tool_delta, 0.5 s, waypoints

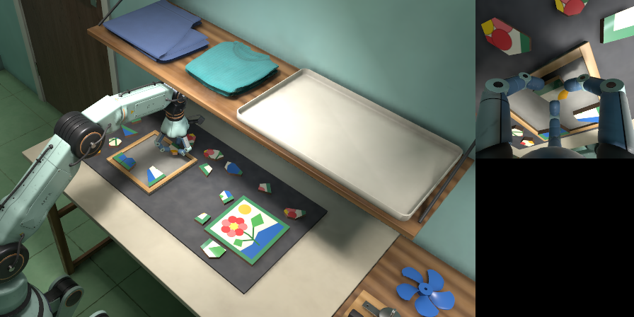R -133 1132 1220, 0 100 0, -19 0 -98, 35, tips 0 -26 133, 20 12 132, -23 13 133. Base. Camera 1178, 5 69 72, 100 -7 0

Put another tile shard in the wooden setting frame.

R501499509500500501485t500509495i491497496m512491492 B500500500
